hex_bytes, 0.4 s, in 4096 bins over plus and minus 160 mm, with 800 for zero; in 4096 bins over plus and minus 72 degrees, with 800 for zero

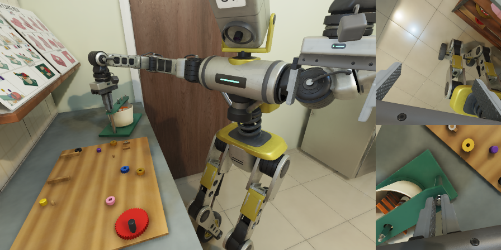R -368 292 804, 0 100 0, -36 0 -93, 10. L 258 132 340, 0 100 0, -67 0 74, 110. Base. Camera 441, -1 44 90, 100 3 0

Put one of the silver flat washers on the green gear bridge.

8008008838067FF801EE3800800800800800800000800800800
